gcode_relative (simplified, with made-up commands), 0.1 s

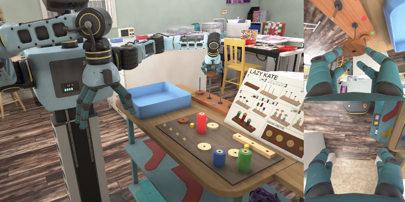R 508 -43 1154, 0 0 -100, 0 100 0, 112, tips 19 -66 131, 19 66 131, -19 66 131, -19 -66 131. L 60 772 1030, -40 36 -84, -67 -74 1, 47, tips 18 31 131, 19 -33 131, -19 -13 127, -19 13 127. Base. Camera 1049 -229 1408, -80 48 -37, 53 85 -5

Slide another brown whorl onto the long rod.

T2 G91 G1 X-7.9 Y5.3 Z2.5 A0.0 B-0.2 C1.3 S32.5
